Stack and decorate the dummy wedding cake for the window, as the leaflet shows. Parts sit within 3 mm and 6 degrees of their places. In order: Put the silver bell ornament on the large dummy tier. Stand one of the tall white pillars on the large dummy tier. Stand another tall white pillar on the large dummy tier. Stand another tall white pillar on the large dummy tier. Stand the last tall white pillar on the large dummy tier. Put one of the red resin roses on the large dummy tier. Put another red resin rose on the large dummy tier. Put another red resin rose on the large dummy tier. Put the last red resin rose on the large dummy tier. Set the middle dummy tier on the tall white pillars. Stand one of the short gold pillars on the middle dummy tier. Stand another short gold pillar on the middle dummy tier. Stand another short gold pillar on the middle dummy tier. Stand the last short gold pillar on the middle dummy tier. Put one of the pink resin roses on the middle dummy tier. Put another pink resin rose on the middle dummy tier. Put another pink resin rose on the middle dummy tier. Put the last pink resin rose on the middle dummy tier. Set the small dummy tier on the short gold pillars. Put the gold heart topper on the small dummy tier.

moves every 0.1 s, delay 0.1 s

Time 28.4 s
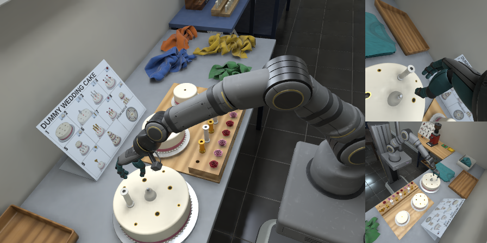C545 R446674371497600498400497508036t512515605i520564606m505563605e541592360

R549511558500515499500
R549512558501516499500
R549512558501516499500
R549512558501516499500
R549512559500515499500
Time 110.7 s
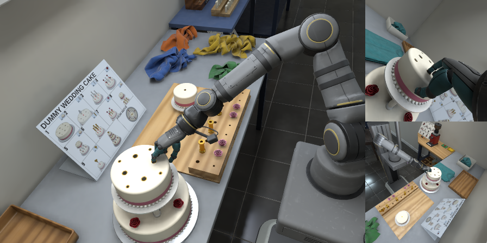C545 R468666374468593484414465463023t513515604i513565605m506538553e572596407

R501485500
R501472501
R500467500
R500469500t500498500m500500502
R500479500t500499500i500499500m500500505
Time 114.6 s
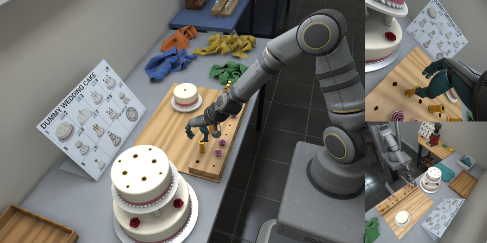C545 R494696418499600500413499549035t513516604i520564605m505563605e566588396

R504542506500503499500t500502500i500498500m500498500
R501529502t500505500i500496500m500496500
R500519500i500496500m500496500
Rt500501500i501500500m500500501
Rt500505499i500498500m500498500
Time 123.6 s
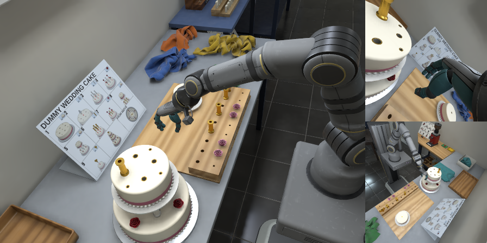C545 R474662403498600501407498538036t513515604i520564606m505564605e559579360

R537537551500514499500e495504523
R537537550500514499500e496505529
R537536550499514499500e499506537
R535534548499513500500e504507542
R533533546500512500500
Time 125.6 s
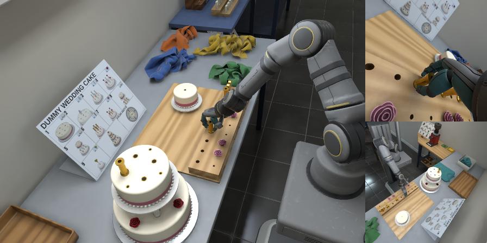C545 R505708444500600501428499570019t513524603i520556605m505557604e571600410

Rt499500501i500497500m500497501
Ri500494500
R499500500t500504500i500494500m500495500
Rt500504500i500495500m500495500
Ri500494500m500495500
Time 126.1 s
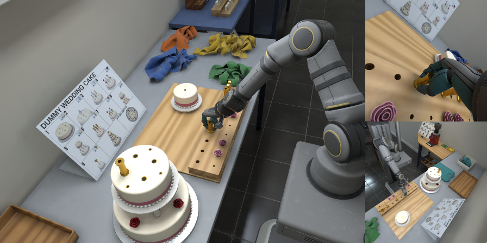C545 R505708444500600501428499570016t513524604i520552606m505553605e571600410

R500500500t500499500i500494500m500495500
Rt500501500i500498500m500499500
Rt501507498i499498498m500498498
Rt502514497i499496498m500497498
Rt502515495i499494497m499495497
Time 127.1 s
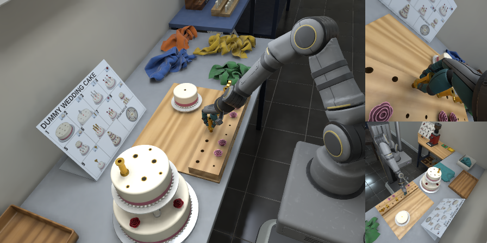C545 R505700443500600501428499569010t513526604i520549605m505550605e569591401

R479453476500493500500
R476461474500492501500
R473463470500492501500
R470462464500490501500
R466458458500489500500
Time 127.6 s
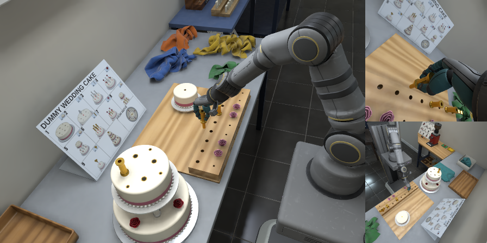C545 R498684435500600501422499563010t513526604i520549605m505550605e560583381

R463456454500487500500
R462454453500487499500
R462455452500487499500
R461454452500487500500
R461454452500486500500
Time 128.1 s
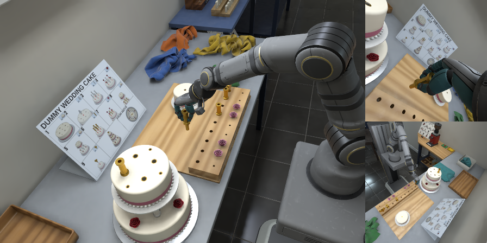C545 R483667417500600500413499549010t513526604i520549605m505550605e559580364

R462454452500486500500
R462455453500486500500
R462456452500486500500
R460458451500486500500
R460464450500486500500e482510487
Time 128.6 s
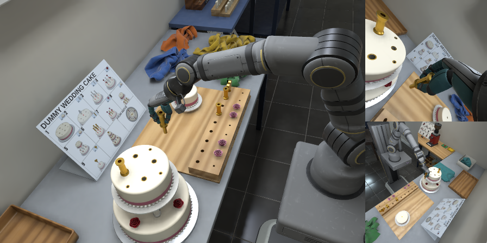C545 R465647397500600501404499530010t513526604i520549605m505550605e558580357

R460477451500486500500
R463491454500487500500
R469503463499489500500t500513496
R478511474499492500500
R487514486
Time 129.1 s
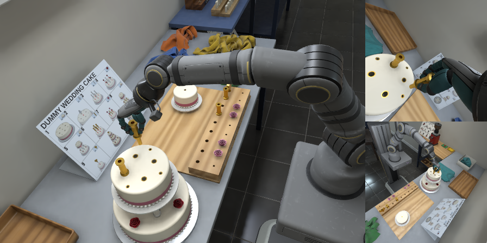C545 R450641379500600501401500512010t512526604i520549605m505550605e549586354

R495513494
hold
R500504500500500501500
R500501501
hold
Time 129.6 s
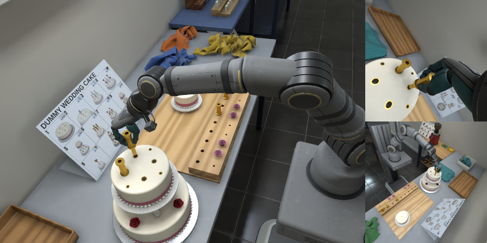C545 R447645377500600500400500510010t512526604i520549605m505550605e548587353

hold
R500503501
R500506502501500501500
R500510502
R500514501
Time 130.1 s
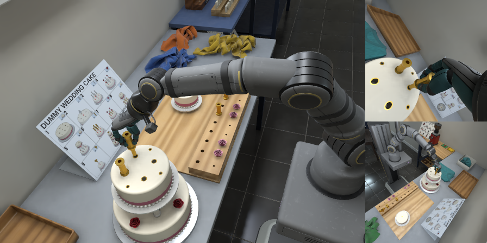C545 R447647377499600501400499510010t512526604i520549605m505550605e548587353

R500519501
R501523501
R501523501
R501519501
R500513501
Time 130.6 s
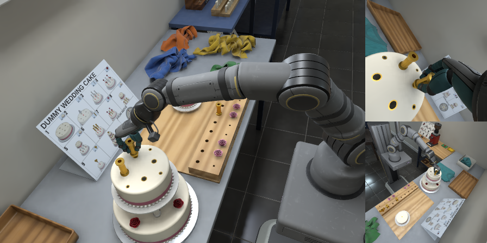C545 R447654377499600502401499510010t512526604i520549605m505550605e547588354

hold
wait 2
Rt500510497i499494498m500495498
R500500501500499500500t500503499i500498499m500498499
Rt500499500i500501500m500501500
R500499501500500500500t500499500
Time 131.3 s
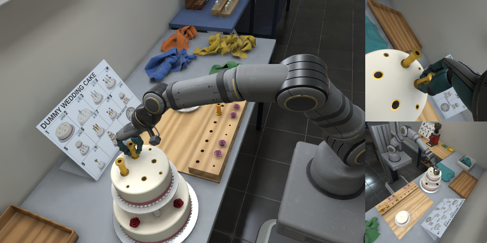C545 R447656377499600502400498509012t512525604i520550605m505550605e546588354

Rt500499500i500502500m500502500
R500496501500500500500t500498500i500503500m500503500
R501483501t500494500i500508500m500507500
R501468502t501489500i500512500m500512500
R505456506500501500500t501492500
R510456513500503500500
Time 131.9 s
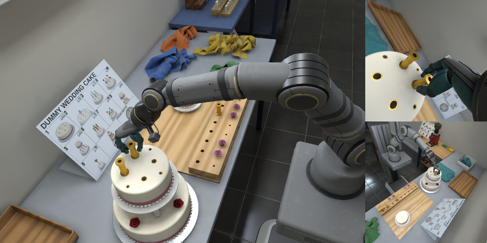C545 R447651377499600502400498509030t512517604i520560605m505560605e548587354

R519471527500507500500t500499500
R528491540499511500500i500501500
R535510551499514500500e518488507
R538523555499515500500
R539530556500515500500
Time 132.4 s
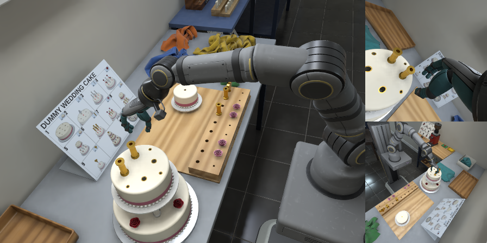C545 R455643387498600501402498519036t513515604i520563605m505564605e554583356

R539533557500515499500
R539534557500515499500
R539534557500515499500
R540534556500515500500
R540534556500515500500
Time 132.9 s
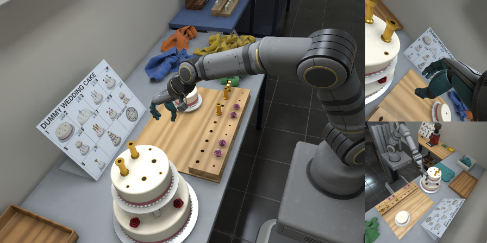C545 R471656409499600501408499539036t513515604i520564605m505564605e557580360

R540534556500515500500
R539534557500515499500
R539534557500515499500
R539534557500515500500e492509528
R540534556500515500500
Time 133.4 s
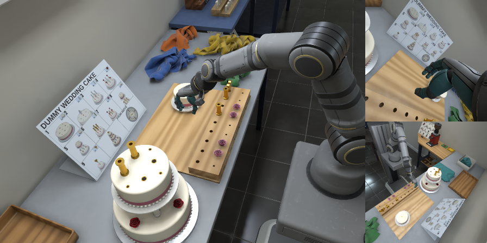C545 R489670433499600501419499559036t513515604i520564605m505564605e556582372

R540534556500515500500
R540534556500515500500
R539535556500516500500
R538536555500515500500
R536537551500514500500
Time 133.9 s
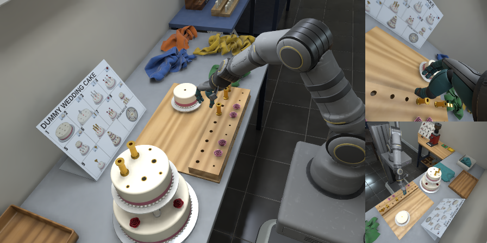C545 R506684455500600501433499574036t513515604i520564605m505564605e555588387

R527537539500511500500
R518538525e523519546
R510537514499504500500e539523552
R506534508500502500500
R503529506t500502500i500498500m500498500
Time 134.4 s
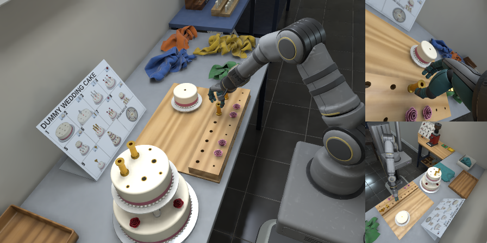C545 R515699467500600500442500582036t513515604i520564605m505564605e562595402

R499521504t500505500i500495500m500495500
R497515502
R498509501i500499500m500499500
Rt500500501i500499500m500499500
Rt500501500i500499500m500499500
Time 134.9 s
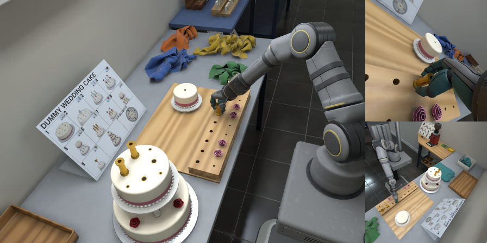C545 R516708468500600501443499582028t513519604i520559605m505560605e572603413

Rt501506499i500495499m500496499
Rt500501500i500499500m500499500
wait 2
Ri500501500
R499500499
hold
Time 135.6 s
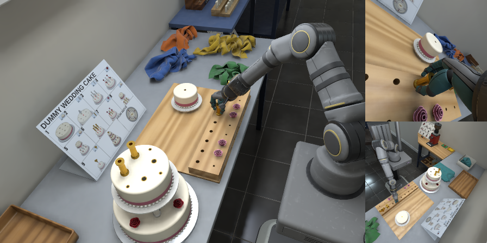C545 R516708468500600501443499582025t513520605i520558605m505558605e573604413

hold
hold
R500500500t500503500i500499500m500499500
Rt500506500i500496500m500495500
Rt500506500
Rt500505500i500495500m500495500
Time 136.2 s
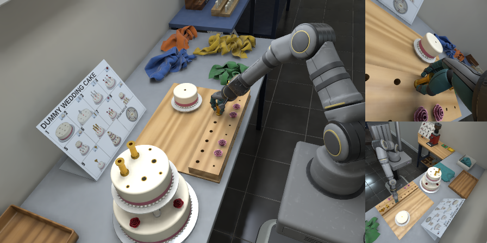C545 R515708468500600501443499582018t513524605i520555605m505555605e573604413

Rt500505500i500495500m500495500
Rt500505500i500495500m500495500
Rt500500499i500495500m501500500
Ri500495500
Rt500508498i500499499m500496498
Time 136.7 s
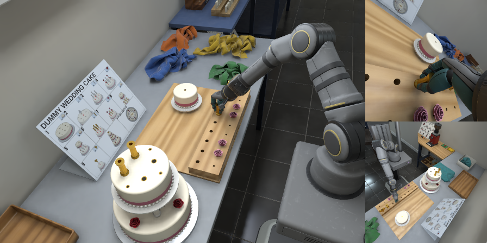C545 R515708468500600501443499582013t513526605i520550606m505553606e573604413

Rt501513497i499498499m499494498
R500499500t501513497
R500487500t501512497i499496499m500494498
R501473499i499495498
R498460495500499500500m500493497e481468466
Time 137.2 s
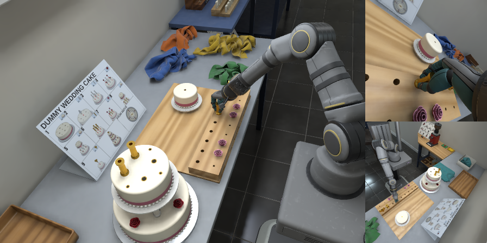C545 R516706468500600501443499582010t513528605i520550605m505553606e571601411

R495456490500498500500e498470473
R491455485500496500500e516475482
R486458472500492500500
R480460458500487500500
R474462447500484500500
